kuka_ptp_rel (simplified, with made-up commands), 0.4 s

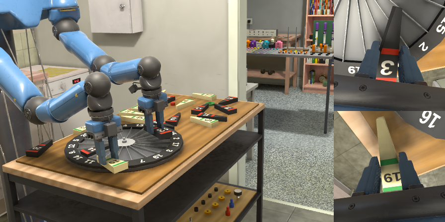R joints 6 49 70 0 -114 12, 686 -284 88, 7 -1 -100, 32 95 1, 33. L joints -23 64 40 -6 -108 1, 680 -14 96, -3 12 -99, 34 93 10, 34. Torso joints 620. Base. Camera 1437 -1160 569, -50 82 -29, 86 51 -5

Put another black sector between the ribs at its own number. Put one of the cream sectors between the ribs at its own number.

R: GRIP(24.8)
L: PTP_REL {A1 -2.61, A2 1.54, A3 -5.49, A4 -0.29, A5 1.93, A6 18.08}
L: GRIP(23.8)
